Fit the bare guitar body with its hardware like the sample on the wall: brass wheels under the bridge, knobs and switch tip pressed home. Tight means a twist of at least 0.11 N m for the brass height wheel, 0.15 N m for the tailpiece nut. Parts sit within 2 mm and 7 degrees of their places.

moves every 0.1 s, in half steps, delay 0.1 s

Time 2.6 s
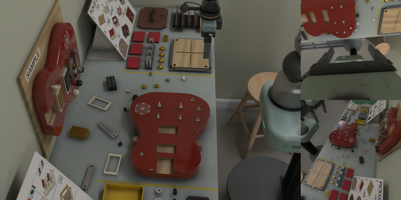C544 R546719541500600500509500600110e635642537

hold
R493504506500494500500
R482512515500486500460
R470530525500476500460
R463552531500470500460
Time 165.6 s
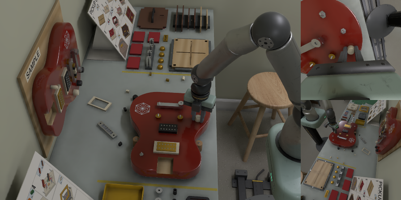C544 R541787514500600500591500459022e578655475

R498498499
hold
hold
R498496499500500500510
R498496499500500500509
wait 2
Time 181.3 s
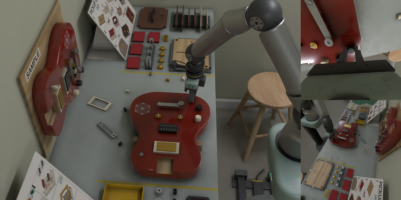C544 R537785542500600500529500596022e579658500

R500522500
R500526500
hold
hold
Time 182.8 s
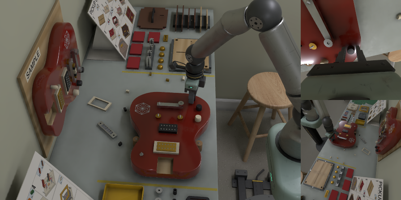C544 R537786542499600500529500596032e579658500

hold
hold
R499470502
R501446504499496497500
R501458520498474489500
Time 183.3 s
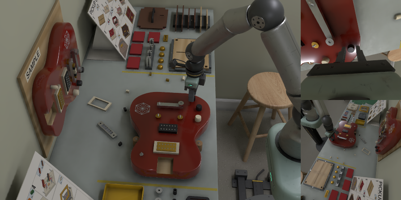C544 R538780543500600500528500596032e582656498

R498486540497452480494
R497506550497442473500
R500514553501440473500
R497516554503440474500
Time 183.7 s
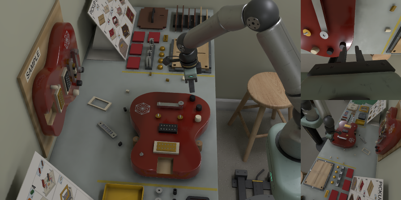C544 R537779553518598503487500599026e575662503

R498516557507440475500
R496516558511438476500
R494514557513438477500e463528495
R493514559516438478500
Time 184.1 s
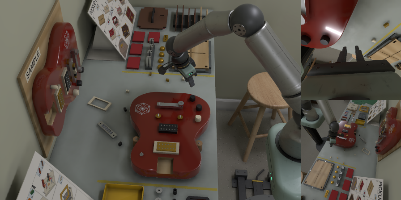C544 R536782566531593521442500582026e567669505

R493514559520440482500
R491512560521440484500
R488512562523438485500
R486512561526438488500
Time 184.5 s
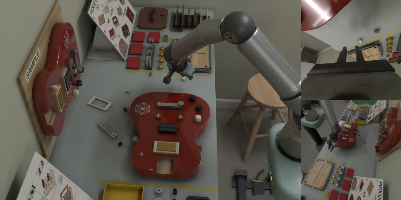C544 R534785580526583549411501546026e562673502

R486516557526442493500
R487522540518454496500
R491528524511470498500
R498520512506486500500
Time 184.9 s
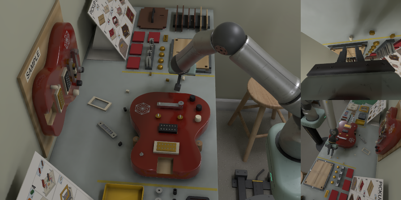C544 R531790589510574567401501513026e554680496

R499508502
hold
hold
R500520500
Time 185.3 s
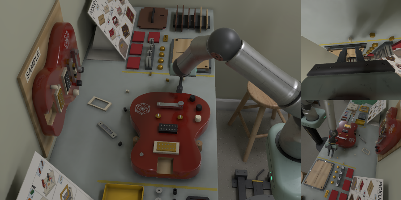C544 R531791589508573568401500511026e552681495

R502538501500502500500
R500540500
R500528500
R500514500
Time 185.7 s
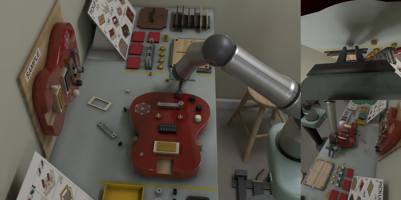C544 R531799589509573568401501512026e548687494

hold
hold
R500500500500500500474
hold
hold
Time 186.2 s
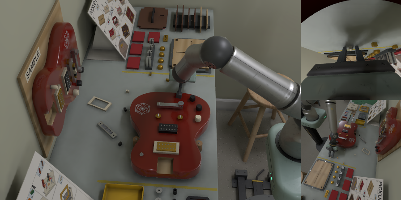C544 R531799589509573568401501512013e547688494

hold
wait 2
R499470497499500502500
R496440492497500501500
R492428476491500501500
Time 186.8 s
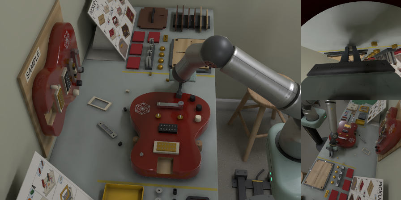C544 R531795589508573567401500512012e552682495

R484430458482500502500
R475442435475500504500
R468458418469500504500
R462476405464500504500
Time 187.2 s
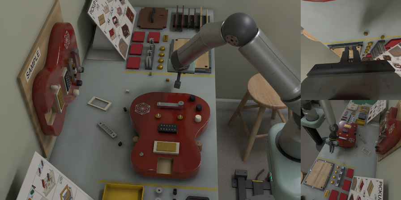C544 R527781577506583556401500512012e568666500

R461488403462500505500
R462496401463498503500
R462498401463498503500
R462500401460500505500
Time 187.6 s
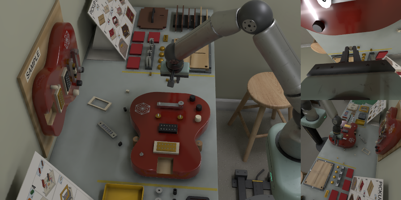C544 R519778556504595532401500511012e576662504

R462500401460500505500
R460498400462500505500
R460498400463500503500
R462498401463500503500
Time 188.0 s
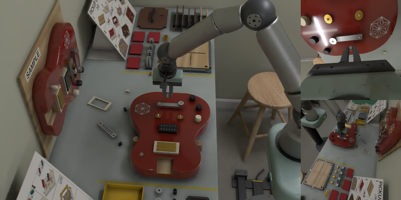C544 R510777534500600504401500511012e577663508

R462498401462500505500
R462496401462500505500
R462494401463500503500
R462494401463500503500e481522517
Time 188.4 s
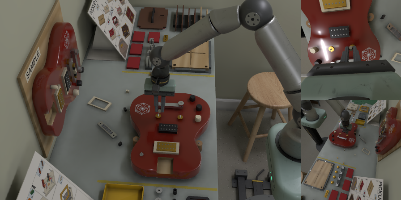C544 R502775512497597476401500510012e575666512

R461492403462500505500e479526518
R463494403463500503500
R462494405463500503500
R464498406463500503500
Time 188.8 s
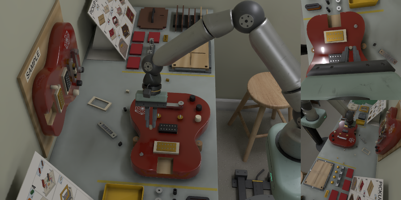C544 R493773490495586449400500510012e569673516

R467506416466500505500
R476522442478500503500
R488536470489500502500
R496526488
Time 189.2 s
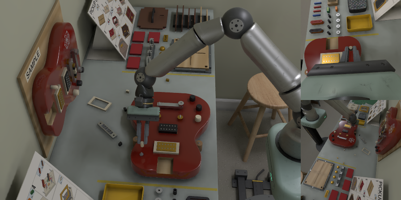C544 R487776474494574433400500509012e564682520

hold
R502500501500500500500
hold
hold
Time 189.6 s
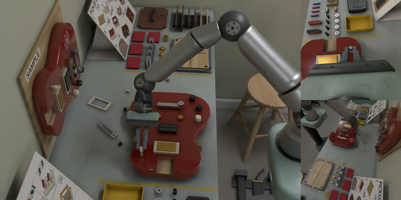C544 R487779473493573432400500509012e563682521

hold
R498506499
R498512499
R500514500
R500512500
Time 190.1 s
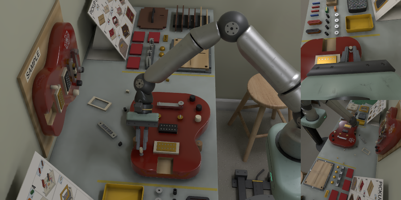C544 R487780473493573432400500509012e562684521

R500510500
R500510500
R500510500
hold
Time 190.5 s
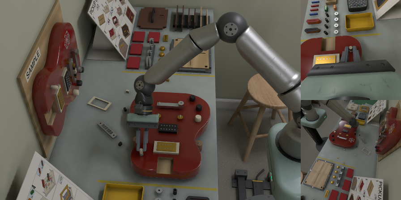C544 R487782473493572431400500509012e562685522

hold
R500508500502500501510
R500508500502500501509
hold
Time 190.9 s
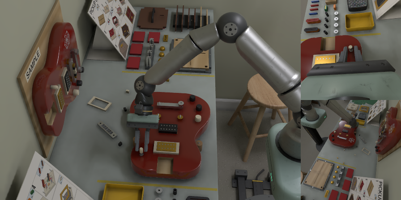C544 R487783473493573432400499509022e562685522

hold
hold
hold
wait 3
R500480500
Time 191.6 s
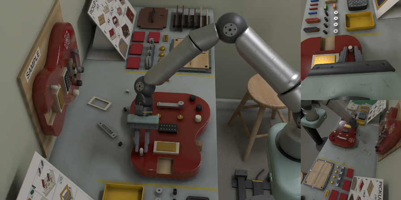C544 R487783473493573432400499509021e562685522

R500464500503500499500
R501472498516500497500
R501490498527500497479
R501498498533500497500
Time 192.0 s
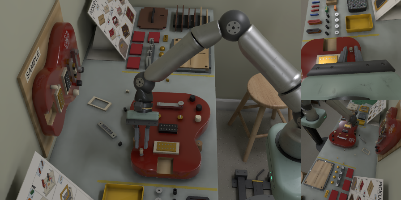C544 R487777473494578438400500509020e563678515

R500500500533500497500
R499502497534500495500
R500502500534500495500
R500500500533500497500
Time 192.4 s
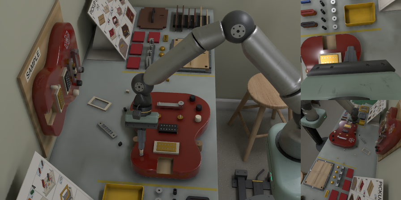C544 R487777473496591460400500509000e563671501

R501498503533500497500
R500498500533500497500
R500498500533500497500
R500502500531500496500
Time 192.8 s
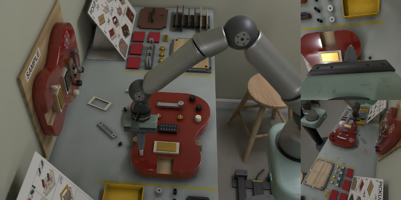C544 R487777473498599483400500509000e562668488

R500504500529500498500
R500510500518500498500
R500516500
R499518504
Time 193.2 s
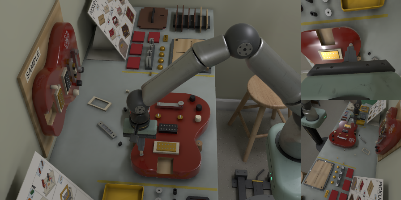C544 R487779473500600500400500509000e561669481

R499520502
R502526501
R501530503
R501536503
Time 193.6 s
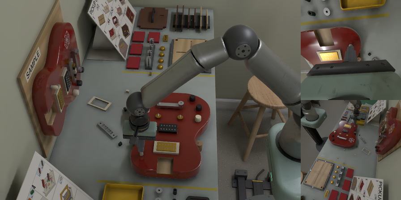C544 R487780473499600500400499509000e560670481

R501536503
R501534503
hold
hold
R501508503
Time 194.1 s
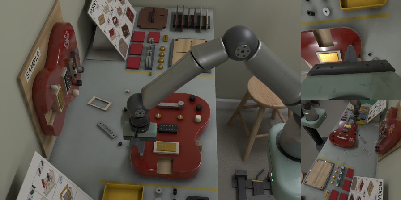C544 R487781473499600500400499509000e560670481

R504482506498500499500
R523470525489506500500
R542470547480512503540
R553486560473514505540
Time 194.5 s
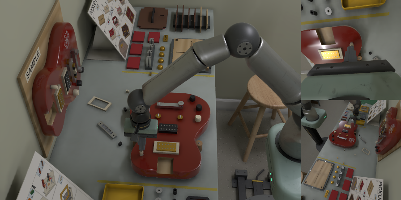C544 R490777477499600495401500513000e566665487

R558496564470516506540
R559502566468516505532
R558502568470516506500e549488571
R557502570469516508500e552492568
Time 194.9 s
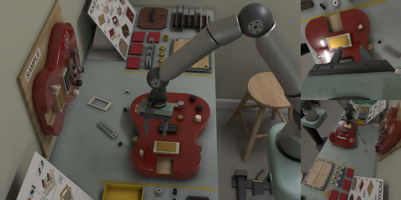C544 R503776491493596473403500525060e577661503

R558502568469516508500e552498572
R556502567471516511500
R556500567472516511500
R556500569472516511500
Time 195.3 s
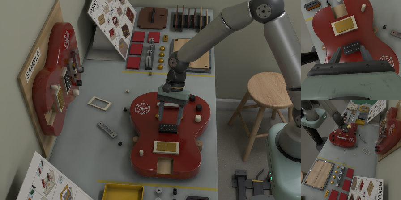C544 R516776506481587454407499537060e589661519

R556500569472516513500
R557500570472516513500
R557498570472516513500
R555498571473518516500
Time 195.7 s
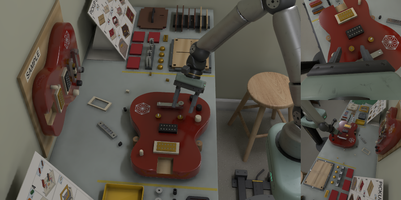C544 R528776522467573440412500548060e603666534

R554498573475518516500
R556498574475516516500
R555502571475516516500
R551510570477516517500
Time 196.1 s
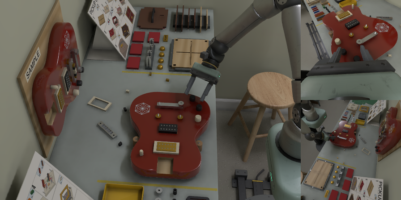C544 R541776539450554433420500559060e617674546

R546524561481512517500
R527548536488508510500
R509568512
R499566502
